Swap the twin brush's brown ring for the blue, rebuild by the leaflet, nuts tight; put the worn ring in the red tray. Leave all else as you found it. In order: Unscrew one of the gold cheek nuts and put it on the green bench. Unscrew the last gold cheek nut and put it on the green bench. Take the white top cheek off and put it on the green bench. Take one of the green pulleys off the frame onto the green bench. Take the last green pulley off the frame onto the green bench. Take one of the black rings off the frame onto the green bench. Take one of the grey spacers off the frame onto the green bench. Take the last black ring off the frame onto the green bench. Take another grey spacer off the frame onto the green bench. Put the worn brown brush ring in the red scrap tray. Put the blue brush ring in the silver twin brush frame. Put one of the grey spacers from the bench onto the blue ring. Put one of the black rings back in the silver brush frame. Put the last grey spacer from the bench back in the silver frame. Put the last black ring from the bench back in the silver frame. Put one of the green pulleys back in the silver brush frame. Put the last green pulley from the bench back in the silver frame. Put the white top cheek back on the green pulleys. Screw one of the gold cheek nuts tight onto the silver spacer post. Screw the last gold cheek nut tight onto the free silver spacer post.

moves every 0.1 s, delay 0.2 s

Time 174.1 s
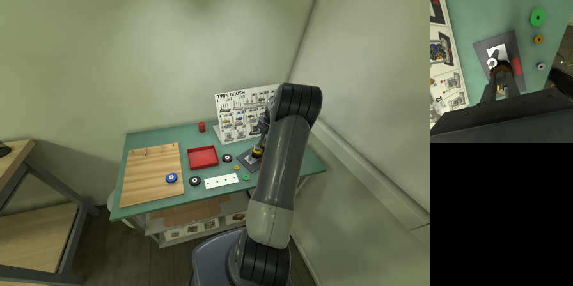C546 R567653400500600500557500418023e545552330 E484546

R500474499
R501474498
R504476494
R510481485
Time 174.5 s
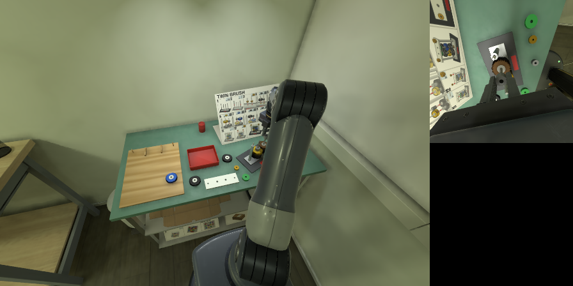C546 R567642400500600500557500418023e544548326 E484546

R517487476
R525493465
R530499457
R529509458
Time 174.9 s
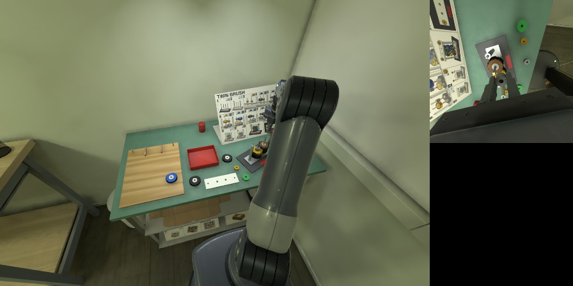C546 R572634392500600500557500418023e546543318 E484546

R524520467
R515536479
R506548490
R502554496
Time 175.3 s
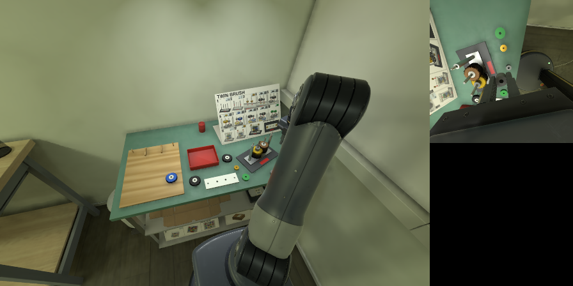C546 R585640376500600501558501418023e552540312 E484546

R500553498500501500500
R500547499
R500540500
R500532500
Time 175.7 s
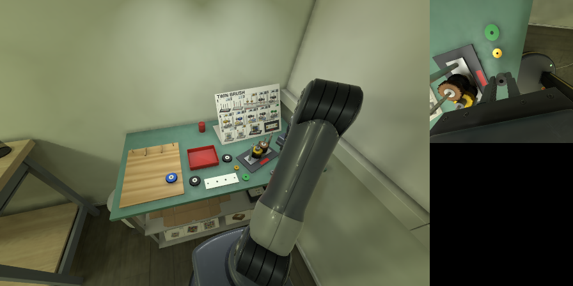C546 R584664375499600500557500418023e556549322 E484546

R499527499
R499519499
R500511499
R500504500
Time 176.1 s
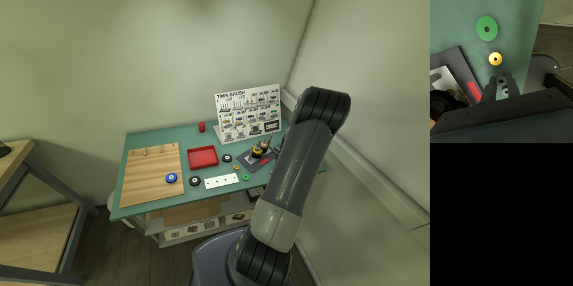C546 R584678375500600500557500418023e559555328 E484546

R500501500
hold
hold
R500500500
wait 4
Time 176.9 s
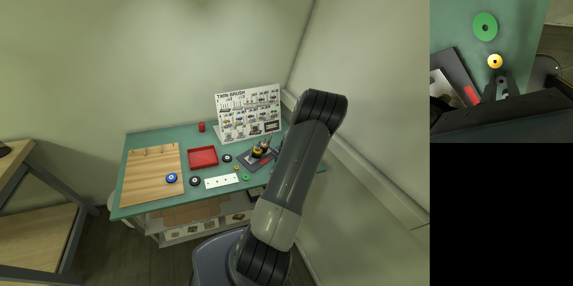C546 R585680375500600500557500418023e559556329 E484546

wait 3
R500500500500500500515
hold
hold
R500499499
hold
hold
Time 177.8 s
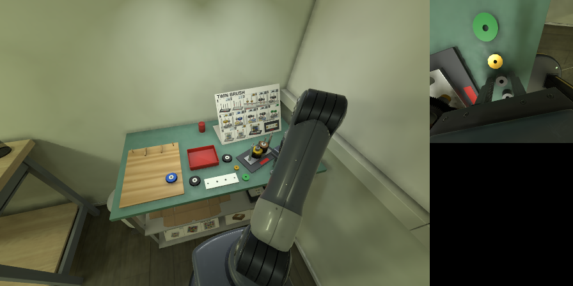C546 R585680375500600500557500418038e559556329 E484546

R499498499
R499494499
R499488499
R500476499
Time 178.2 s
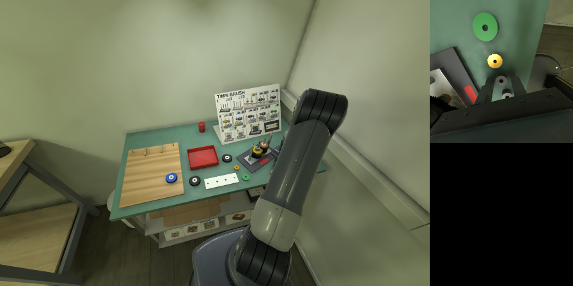C546 R585679375500600500557500418038e559555328 E484546

R500463500
R500452499
R500445499500500500538
R500443500
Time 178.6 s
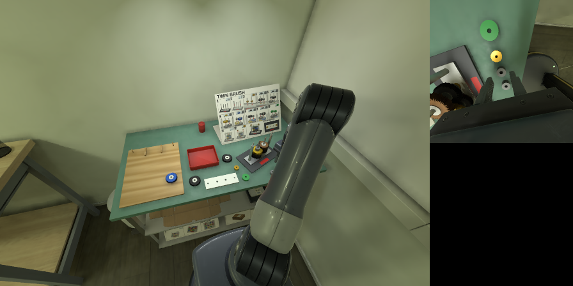C546 R584664375500600500557500418038e555548321 E484546

R499444502
R493453509
R487464517
R478478529
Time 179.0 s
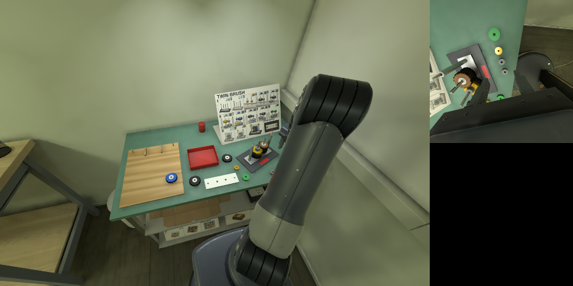C546 R585639376500600500557500418065e551539311 E484546

R472490538500499500500
R472498539
R475501535
R481506526
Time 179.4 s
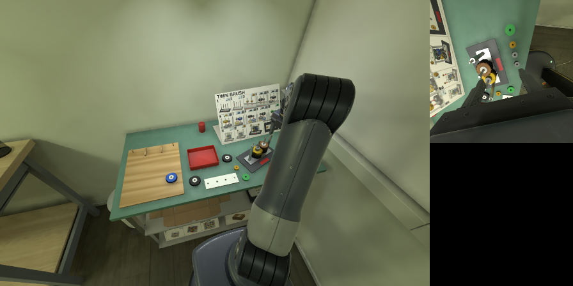C546 R574633391500600500558500418076e547542318 E484546

R486510517
R493510509
R498508502
hold
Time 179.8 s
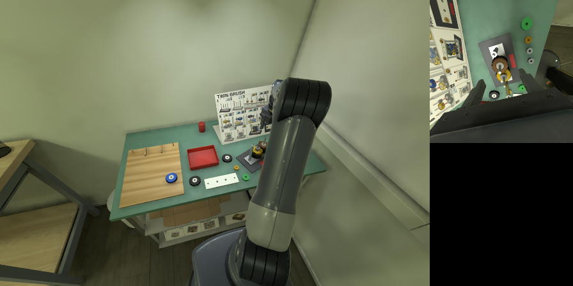C546 R567638400500600500557500418076e544548325 E484546

R500501499
hold
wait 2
R501504499
R501510499
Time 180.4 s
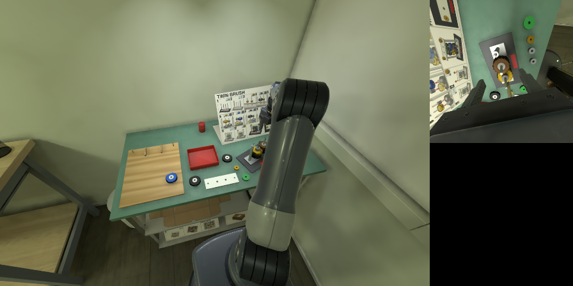C546 R566639400500600500557500418076e544548326 E484546

R500518499
R499524499
R500528499
R500528499
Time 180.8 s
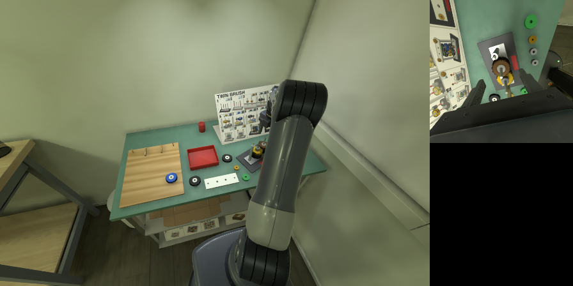C546 R567647400500600500557500418076e545551328 E484546

R500525499
R500520499
R500514499
R500508499
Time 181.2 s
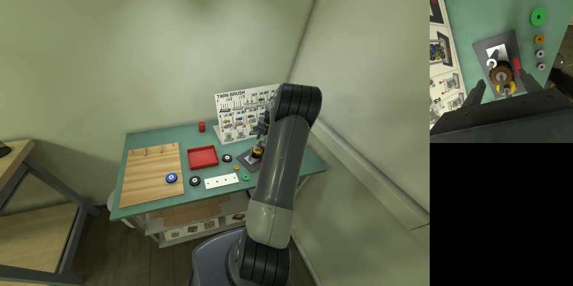C546 R567658400500600500557500418076e546554332 E484546

R500503499
hold
hold
R500499500500500500475
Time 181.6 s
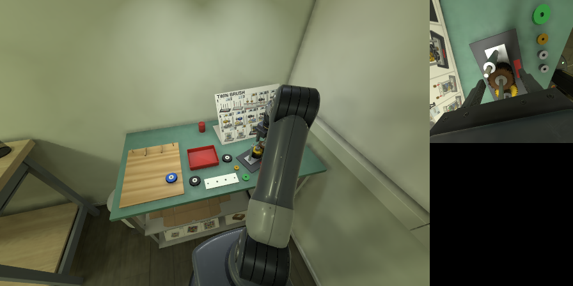C546 R567661400500600500557500418076e546555333 E484546

hold
hold
hold
hold
hold
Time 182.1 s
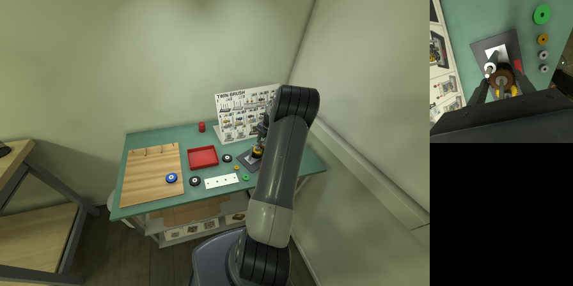C546 R567660400500600500557500418057e546556333 E484546

R500499499500500500492
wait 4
R500494499
R500487499
R500480499
R500476499
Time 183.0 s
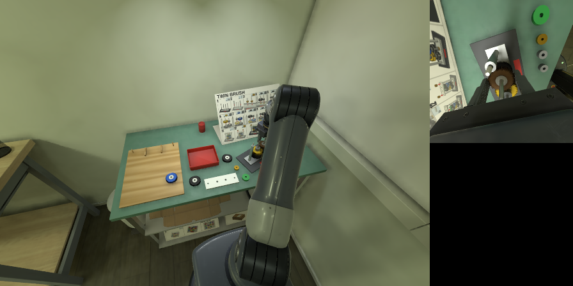C546 R567658400500600500557500418057e546554332 E484546

R500474499
R500473499
R500474499
R499474499
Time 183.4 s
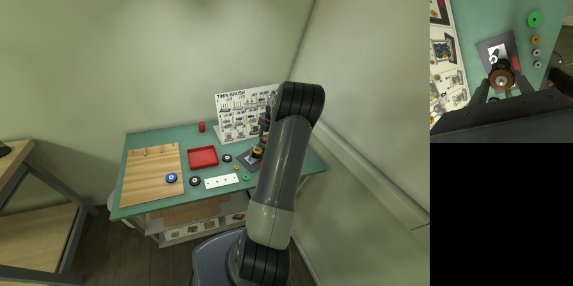C546 R567647400500600500557500418057e545551328 E484546

R496475499
R490478499
R477485498
R464492496
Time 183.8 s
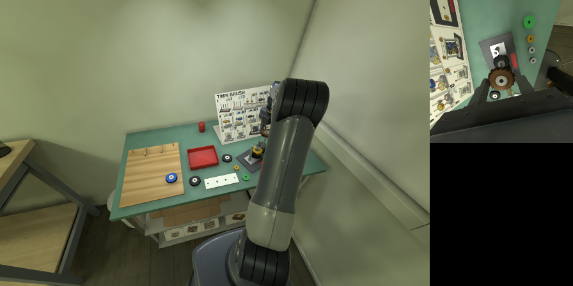C546 R564636400500600500557500418057e543547325 E484546

R453496495
R445499495
R442501495
R441503495
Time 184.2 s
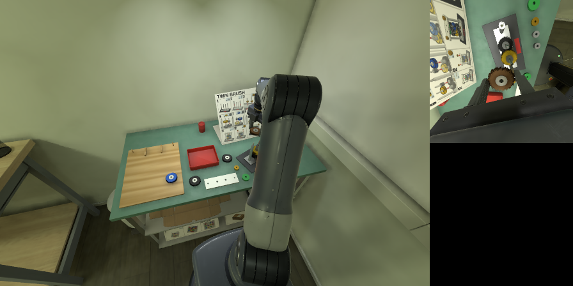C546 R545634399500600500557500418057e534544322 E484546

R442507495
R444513495
R445521495500500500500
R449526495
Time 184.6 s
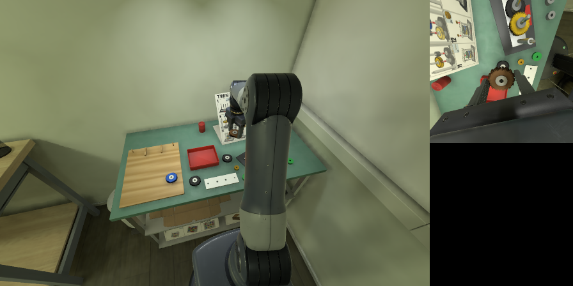C546 R519638397500600500557500418057e524543321 E484546

R451530495
R453531495
R459529496
R466526497
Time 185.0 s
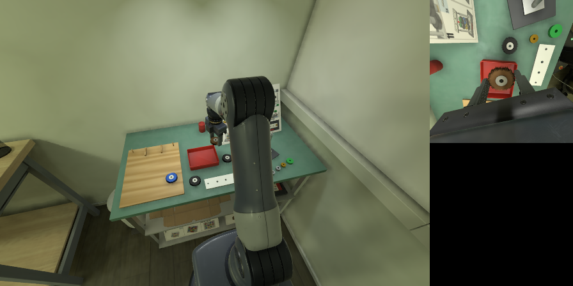C546 R497651396501600500557499418057e513548326 E484546

R477524497
R486522498
R495517499
R499510499
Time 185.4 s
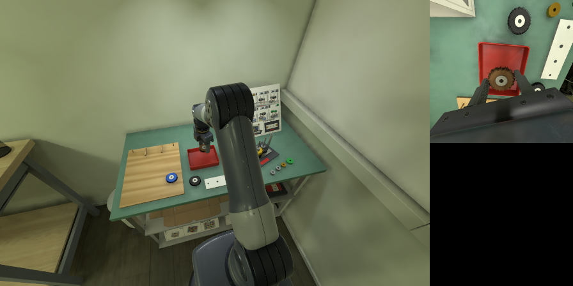C546 R486662395500600500557500418057e507554330 E484546

R500504499
hold
hold
hold
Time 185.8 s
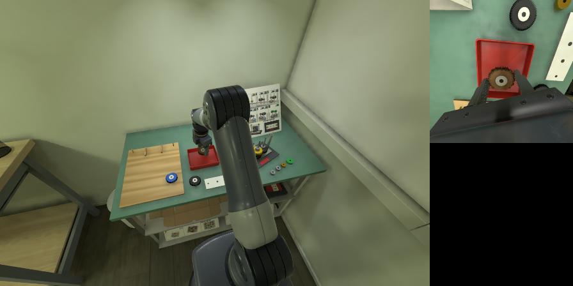C546 R485665395500600500557500418057e506555332 E484546

hold
hold
hold
R502499499
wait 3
R499505498
R498512496
R498517496
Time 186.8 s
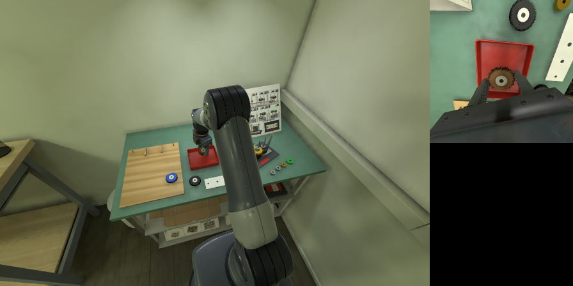C546 R485665395500600500557500418057e506555332 E484546

R499519498
R500520499
R501518499
R501513499
